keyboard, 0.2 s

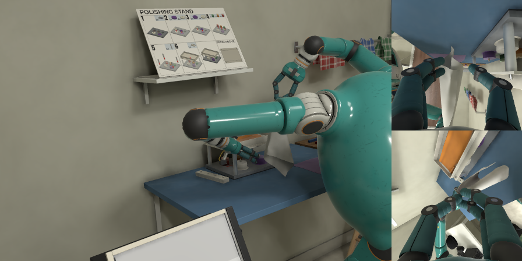R 307 210 1511, -57 79 20, 75 61 -25, 0, tips 0 2 143, 12 15 146, -12 8 144. L 184 440 1463, 69 58 43, -53 0 85, 45, tips 0 31 146, 12 -30 147, -12 -30 147. Base. Camera 558, -2 21 98, 100 7 0

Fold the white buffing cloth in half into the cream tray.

R> d1 s2 q6
